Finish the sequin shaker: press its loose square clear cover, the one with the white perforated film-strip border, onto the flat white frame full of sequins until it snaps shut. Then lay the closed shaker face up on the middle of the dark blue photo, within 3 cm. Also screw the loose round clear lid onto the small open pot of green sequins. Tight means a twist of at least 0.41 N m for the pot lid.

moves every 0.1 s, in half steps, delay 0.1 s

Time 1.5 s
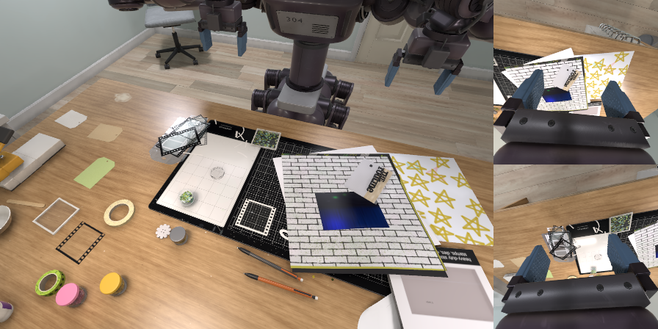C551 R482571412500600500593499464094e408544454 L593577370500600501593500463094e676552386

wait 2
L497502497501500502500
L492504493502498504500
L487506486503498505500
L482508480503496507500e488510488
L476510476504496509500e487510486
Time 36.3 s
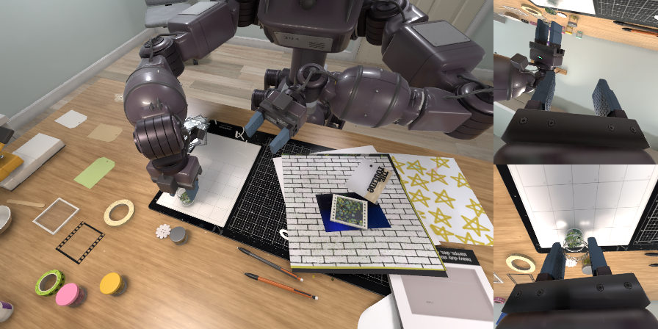C551 R458612323500600500597500477039e438574407 L500588342432528432571506430062e616581349

L447488533466512522500
L467494519479506512500
hold
L501498502498500501500
hold
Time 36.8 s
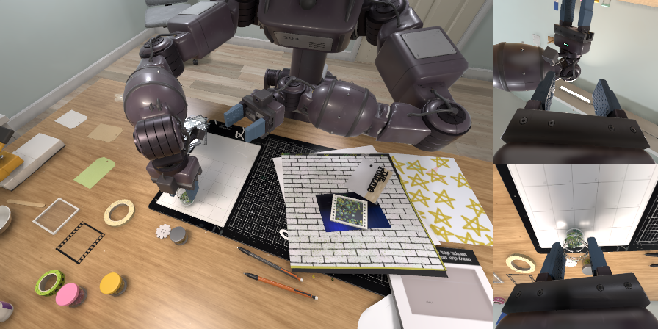C551 R458612323500600500597500477039e438574407 L489585349424500434565500424062e606590350

R499502498504500498500
R498506496514500498500
R497508495524500495500
R498512496522500494500
R497512499514500496500
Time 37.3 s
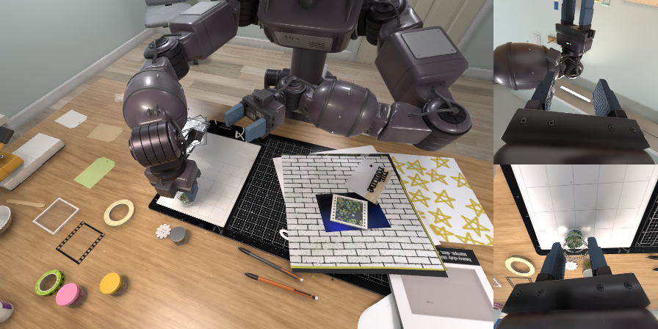C551 R458613322502600509597500477039e444573404 L489585350424500435565499424062e607590350

R498512501
R500512500 L500500500
R500510500
hold
hold
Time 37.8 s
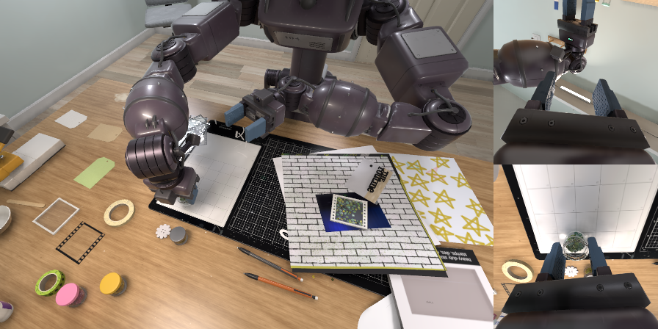C551 R457616322504599515597500477039e448574401 L489585350424500435565499424062e606590350

L499500498
R500504500
R500500500
R500498500
hold
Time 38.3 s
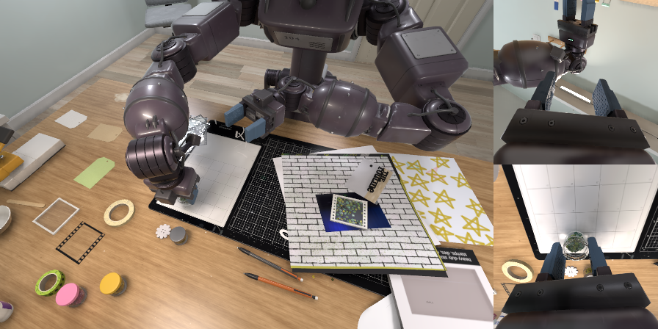C551 R457615322504599516597500477039e448574401 L489585349424500435565499424062e606591350

R501498502
R503500503
R504500500
hold
hold
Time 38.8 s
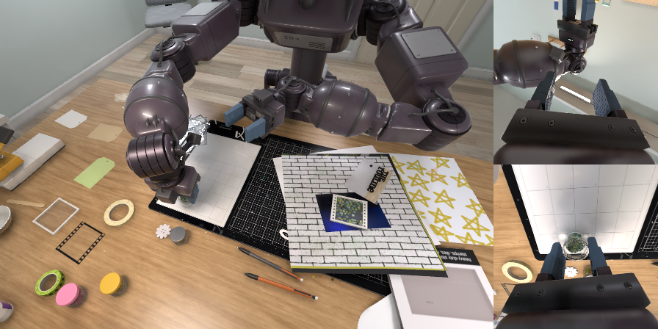C551 R458615322504599515597500477039e447574402 L489585349424500435565499424062e606590350

R499500503
hold
R500500504
R500500504
R500502504495500503500
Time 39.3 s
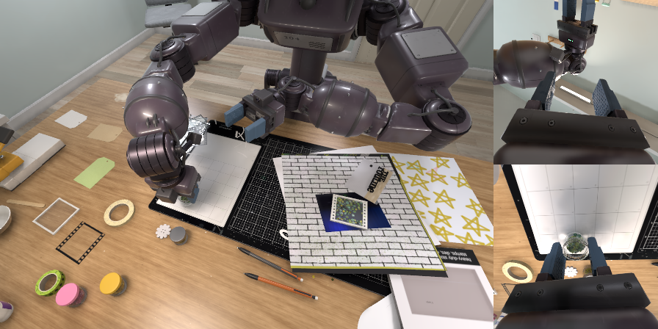C551 R458615323504599515597500477039e447574402 L489585349424500435565499424062e606590350

R501502502488500503500
R500504500486500502500
R499504498484500503500
R500504500486500504500
R500506500490500502500
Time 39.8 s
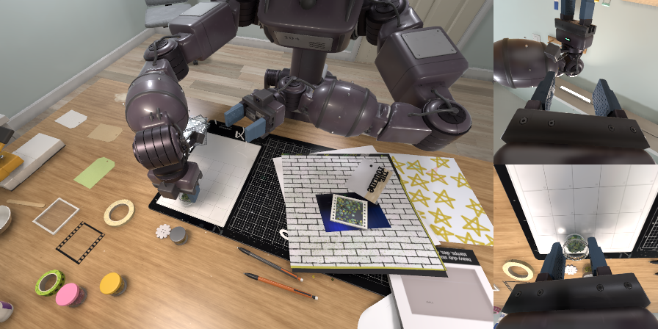C551 R458616323501600505597500477039e440575406 L489585349424500435565499424062e606590350

R500506500
R500508500
hold
hold
R500508500500544500500
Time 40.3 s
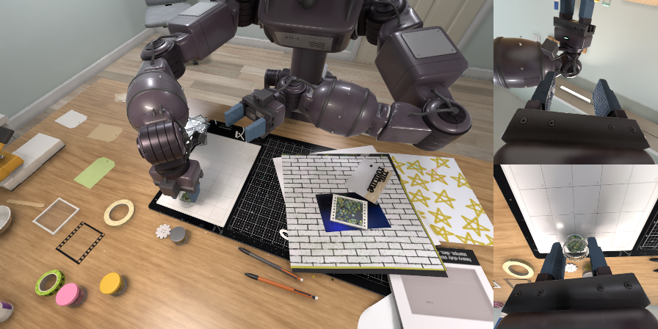C551 R458616323500600500597500477039e438576408 L489585350424500435565499424062e606590350

R500506500501588502500
R498506501501604502500
R500508500500598500500
R500506500500562500500
R500506500
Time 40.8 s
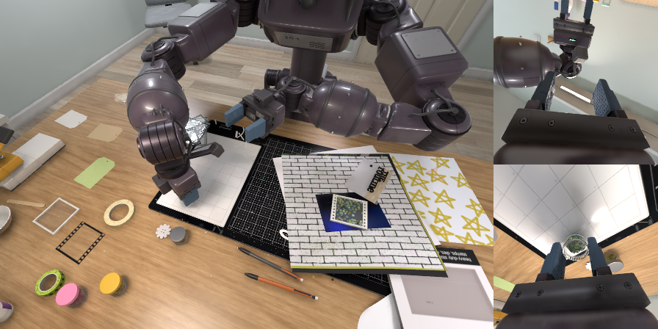C551 R458616323500600500560500420039e438577408 L489585350424500435565499424062e606591350

R500506500502504499500
R500506500502502499500
hold
hold
R500492500
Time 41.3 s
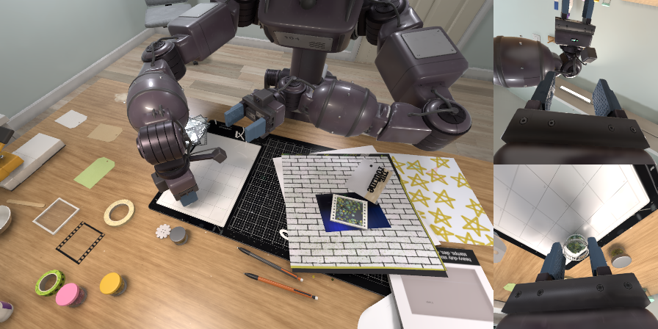C551 R458616323500600500552500415039e438577408 L489585350424500435565499424062e606591350

R500480500
R500480500
hold
hold
hold
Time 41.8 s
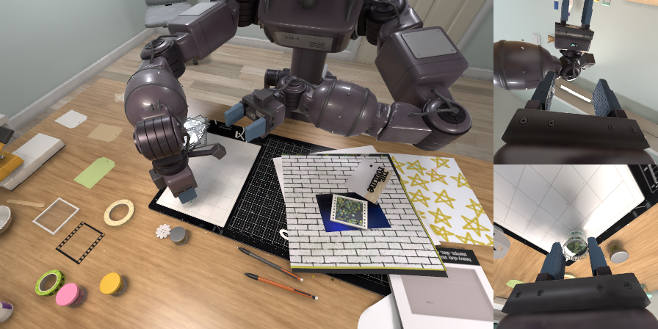C551 R458613323500600500552500415039e438575407 L489585350424500435565499424062e606590350

hold
hold
hold
R500480500
R500454500500494500500
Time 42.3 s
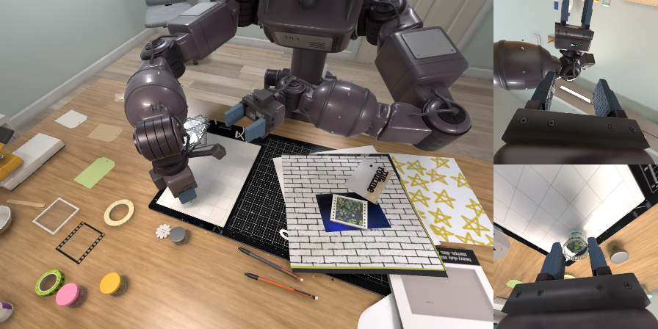C551 R458613323501600501552500415039e438575407 L489585349424500435565499424062e606590350

R500436500500472500500
R502434499500448500500 L497500499
R499432498500438500500 L482502484
R499430498500436500500 L463500467e475496498
R499428498500436500500 L446500454501502502500e462492498
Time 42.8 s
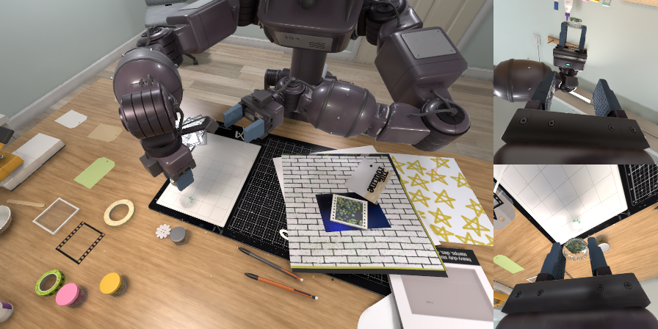C551 R458597323500600500577500436039e439567406 L487585348424500435565499424062e605591350

R502430499500438500500 L437500445e453496499
R501436497500442500500 L433502441e447496500
R499446498500450500500e510456498 L434500442e444494504
R500468500500470500500e504466500 L446500454e452494505
L460498466
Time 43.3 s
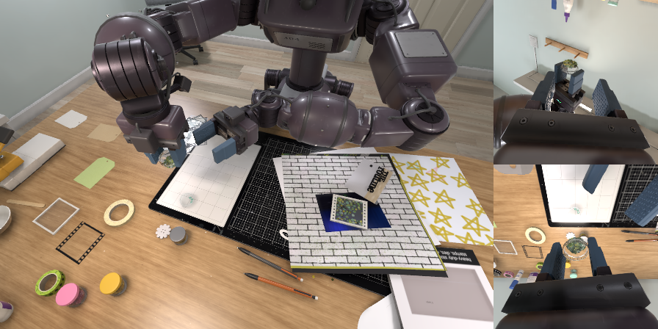C551 R458579323500600500599500486039e442556405 L470585333424500435565500424062e592589350

L476502480
L492502493
hold
R503496501
hold
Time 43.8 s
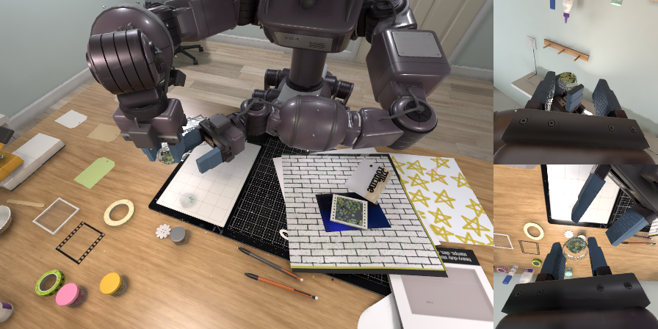C551 R458578323500600500600500490039e442554405 L465584329424500435565500424062e588589351

hold
R500502500 L500500500
L500500500
hold
hold
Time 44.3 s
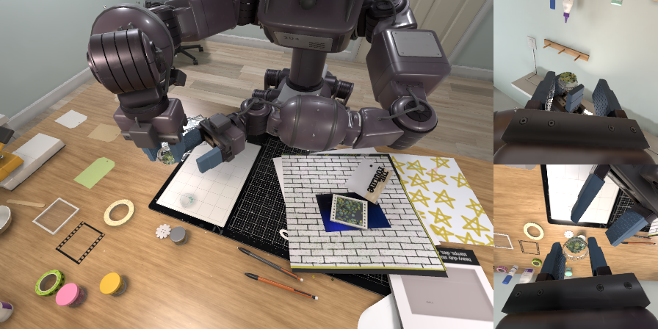C551 R458578323500600500600500490039e442554405 L465585329424500435565500424062e588589351

R502500499
hold
L492502497
L478504495
L470504492500498500500
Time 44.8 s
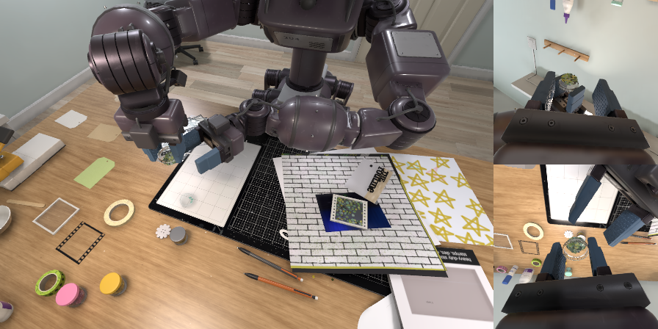C551 R459578323500600500600500490039e442554405 L464585328424500435565500424062e587589351

L473502488
R500500500 L476500487
L480500485
L483500486e483492501
L484500485e483490501
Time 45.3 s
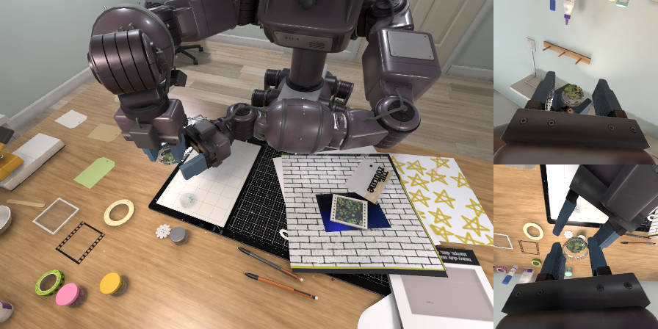C551 R458578323500600500600500490039e442554405 L457585325424500435565500424062e580590353

L486500489
hold
R500500500
L502502499500500500460
L500502500500500500460
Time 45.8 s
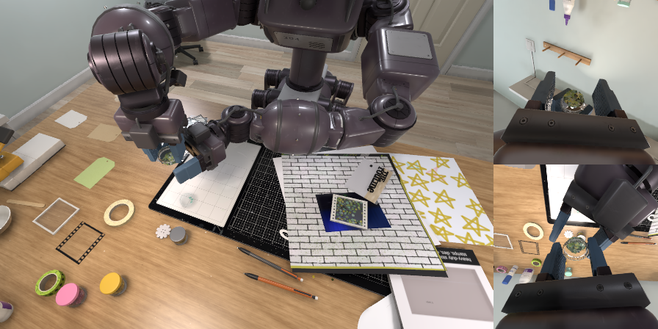C551 R458578323500600500600500490039e442554405 L454585323424500435565500424062e577588353

L500500500500500500460
hold
L502500499500500500460
L500500500500500500460
hold
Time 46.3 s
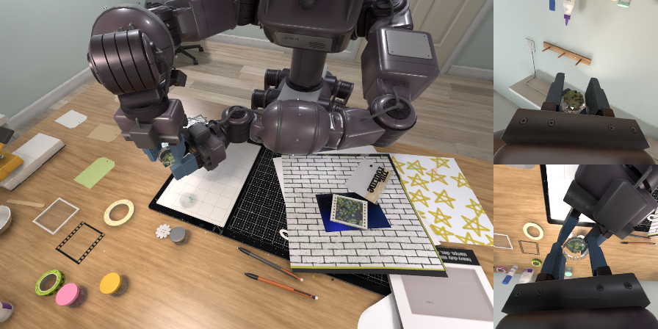C551 R459578323500600500600500490039e442554405 L454585323424500435565500424036e577588353

L500500500
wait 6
L500498500
hold
hold
R500502500500544500500
R500502500501590502500
R500502500501606502500
R500500500498606501500
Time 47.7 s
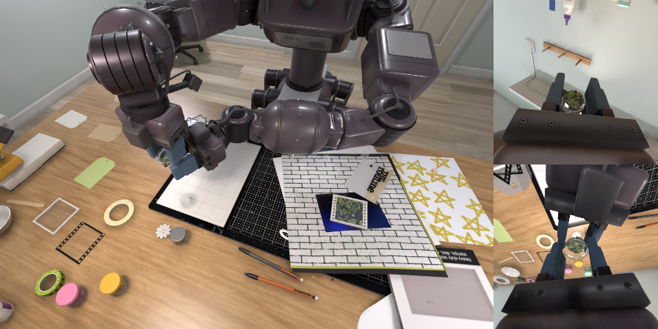C551 R459578323500600500586500450039e442554405 L454585323424500435565500424036e577588353

R498502501498606501500
R498502501498606501500
R500502500499608503500
R500500500501608502500
R500500500500606500500
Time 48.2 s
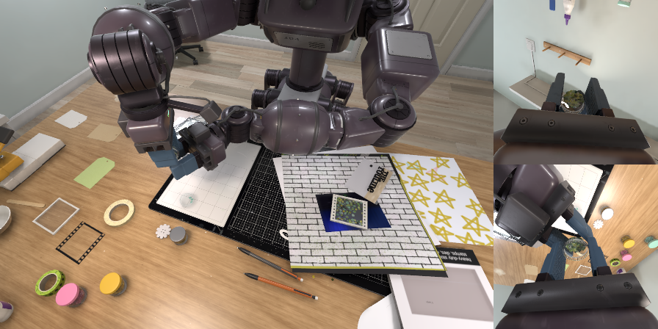C551 R459578323500600500504500400039e442555405 L454585323424499435565500424036e577588353

R498502501498606501500
R498500501499608503500
R500500500499608503500
R500500500499606503500
R498502501501606502500
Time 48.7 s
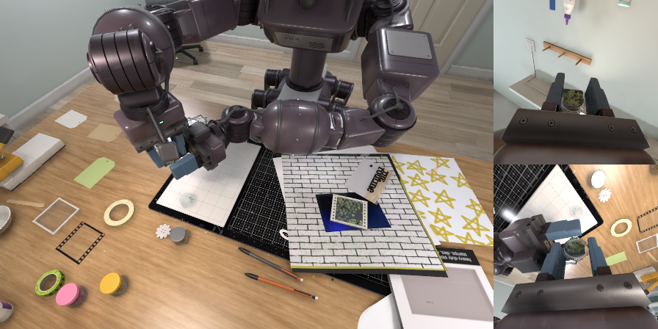C551 R459578323500600500418500443039e442556405 L454585323424499435565500424036e577588353

R500500500501608502500
R500500500499608503500
R501500502499606503500
R498500501500606500500
R500500500500608500500
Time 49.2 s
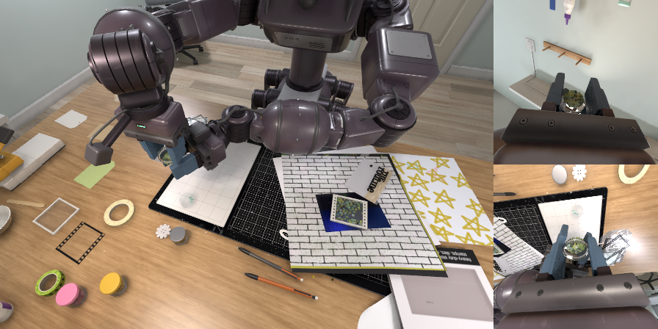C551 R459578323500600500408500539039e442557405 L454585323424499435565500424036e577588353

R500500500501608502500
R501500502501606502500
R500500500501606502500
R500500500501610502500
R500500500501606502500
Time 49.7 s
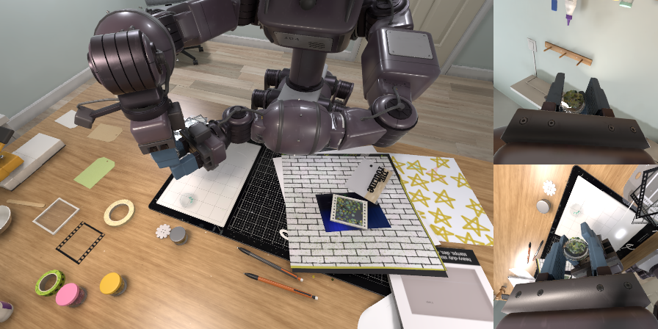C551 R459578323500600500481500598039e442558404 L454585323423500437563500423037e578588353

R498500501501570502500 L500500500
R498500501500528500500
hold
hold
L499500498500492500522
hold
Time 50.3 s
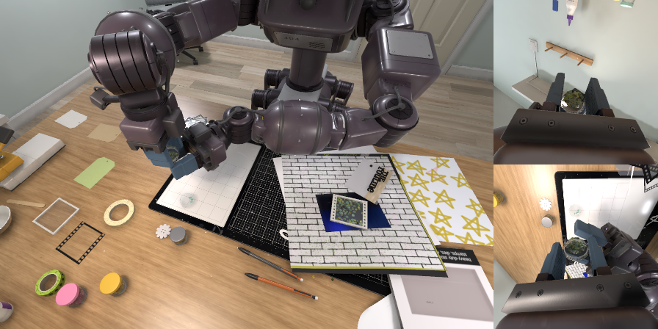C551 R458578323500600500519500598039e443558404 L454585323422500437563500422036e578588353

hold
L501500497
hold
hold
hold
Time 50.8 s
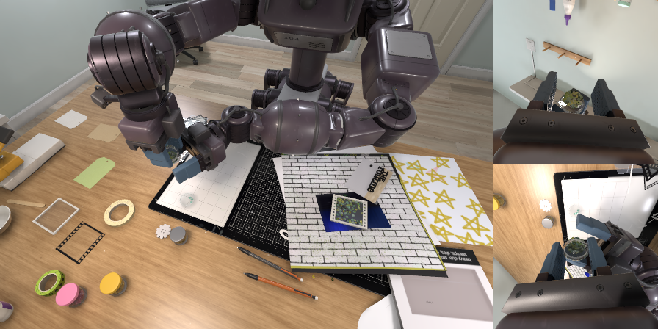C551 R458578323500600500522500598039e443558404 L454585323424500435565500424058e577588353

hold
L518500516
L540500534
L557498548e552504489
R500500500 L563498557e559500489
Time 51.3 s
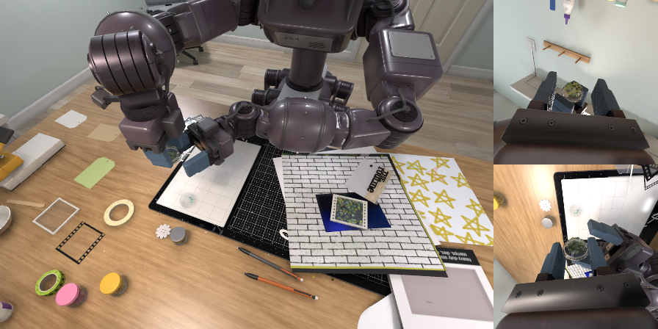C551 R458578323500600500522500598039e443558404 L460585328425500434566500425058e581590352

L567500559e558504491
R502504499 L569502559e557508494
R500524500498508501500e490498507 L567500559e556508496
R496550502498516501500e483508512 L567498559e550506499
R495572503499522498500e481530511 L556500551e542504500
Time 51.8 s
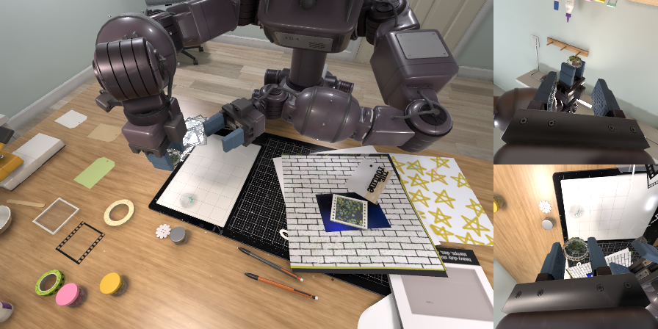C551 R458582323499600500526501597039e442558405 L479585344425500434566500425058e596591350

R496590502499528498500 L542502538e530504499
R496594500500530500500 L523502520
R496586502500526500500
R498574501500516500500
R498564501
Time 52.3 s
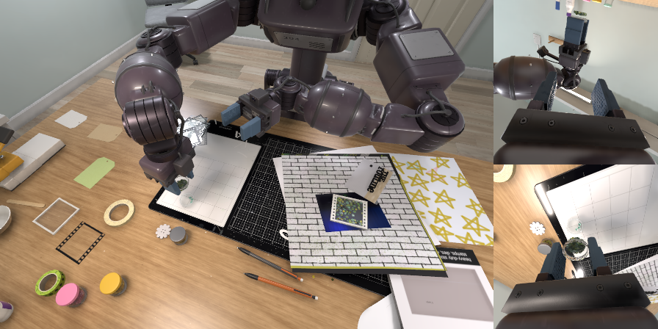C551 R457605323500600500548500588039e438569407 L487585351425500434566500425058e603591350

R500548500
R500536500
R500524500
R500518500
R500508500
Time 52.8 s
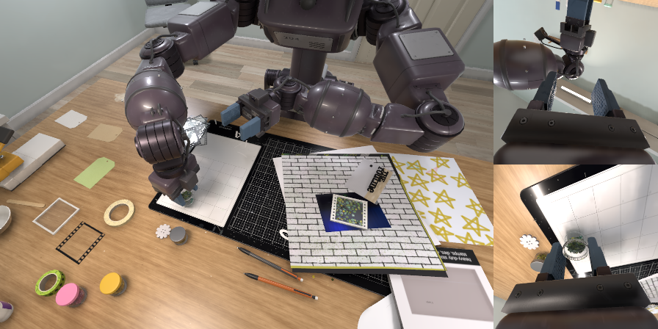C551 R457616323500600500549500587039e438575408 L486585351425500434566500425058e603591350

hold
hold
R500502500
R500502500500502500522
hold
R500502500500500500500
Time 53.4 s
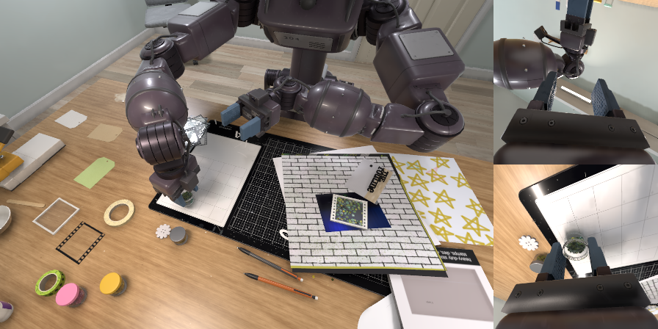C551 R457616323500600500549500587039e438575408 L487585351425500434566500425058e603591350

hold
hold
hold
R500494500
R500478500
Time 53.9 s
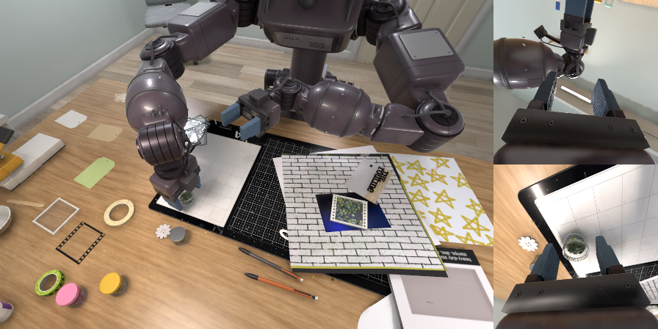C551 R457617323500600500549500587061e438576408 L487585351425500434566500425058e603591350

R500456500
R500438500
R500432500
R500438500
R500452500
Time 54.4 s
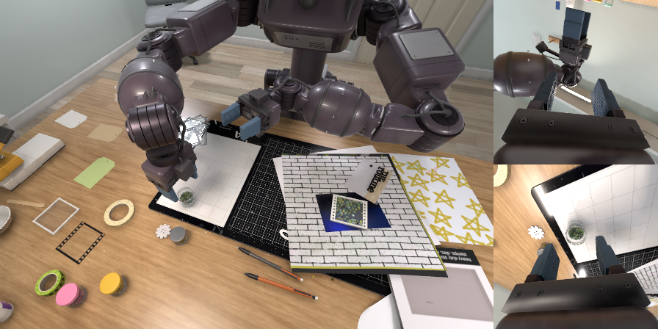C551 R457604323500600500549501587061e438570407 L487585351425500434566500425058e603591350

R500474500
hold
hold
hold
hold
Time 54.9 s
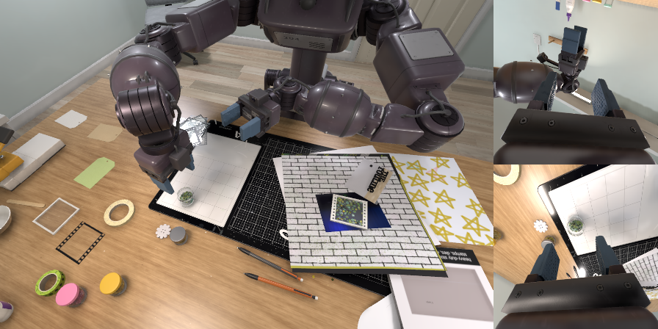C551 R457598323500600500549500587061e438566407 L487585351425500434566500425058e603591350

hold
R498500501
R498498501
hold
hold
hold
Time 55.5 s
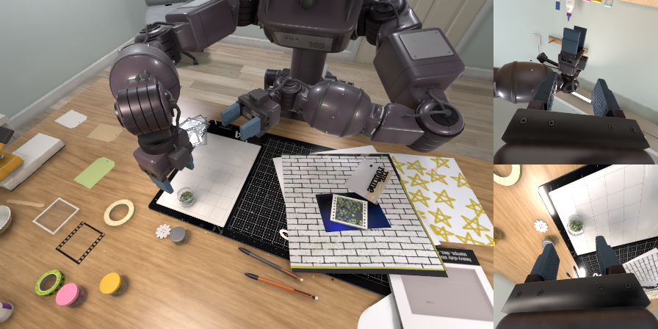C551 R457597323500600500549500587061e438566407 L487585351425500434566500425058e603591350

hold
hold
hold
hold
hold
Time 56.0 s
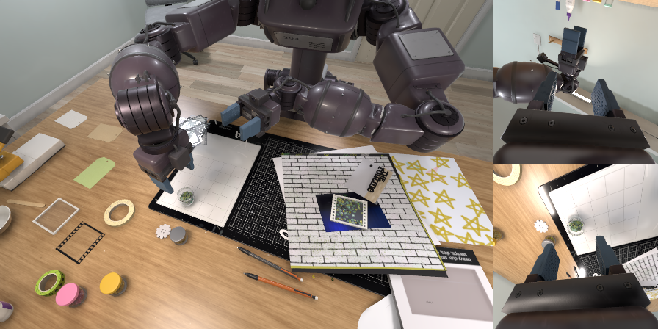C551 R457598323500600500549500587061e438566407 L487585351425500434566500425058e603591350

hold
hold
hold
hold
hold
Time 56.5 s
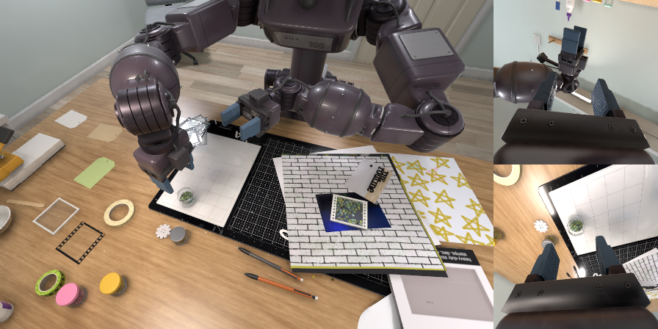C551 R457598323500600500549500587061e438566407 L487585351425500434566500425058e603591350

done
